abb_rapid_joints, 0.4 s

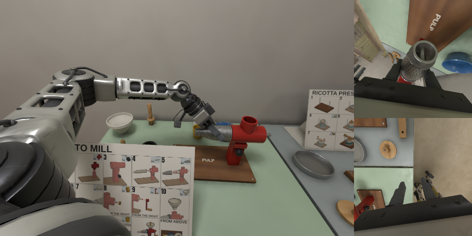R joints 118 49 -112 96 -72 88 -98, 460 -250 242, 0 0 -100, -62 -78 0, 41. L joints 90 64 -100 96 -55 45 -31, 508 205 164, 28 -67 -69, 76 59 -27, 53. Torso joints 467. Base. Head 41 34. Camera 107 58 499, 63 54 -56, 66 -75 0
T_ROB_R: MoveAbsJ [118.2,49.1,-111.7,96.4,-72.1,88.4,-97.7], vmax, fine, tool0;
T_ROB_R: g_MoveTo 40.6;
T_ROB_L: MoveAbsJ [90.3,63.7,-100.4,96.1,-54.9,44.8,-31.4], vmax, fine, tool0;
T_ROB_L: g_MoveTo 53.4;
Set_torso [467.3];
Set_base [0.0,0.0,0.0];
Set_head [41.0,33.9];

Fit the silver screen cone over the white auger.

T_ROB_R: MoveAbsJ [118.1,49.1,-111.7,96.3,-72.1,88.4,-97.9], vmax, fine, tool0;
T_ROB_L: MoveAbsJ [90.2,62.7,-100.4,95.5,-55.1,44.5,-31.0], vmax, fine, tool0;
T_ROB_L: g_MoveTo 43.4;
